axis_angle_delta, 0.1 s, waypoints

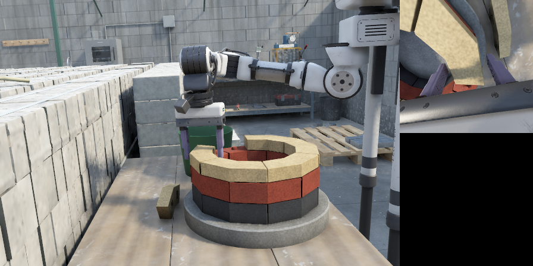R 615 307 147, -3 -1 -100, 100 -5 -3, 72. Base. Camera 455 1151 389, 19 -96 -22, -98 -18 -5

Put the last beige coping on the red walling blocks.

position: 0.0 0.0 2.0; rotation: 0.80 0.57 0.21 0.1
base: 0.0 0.0 0.0
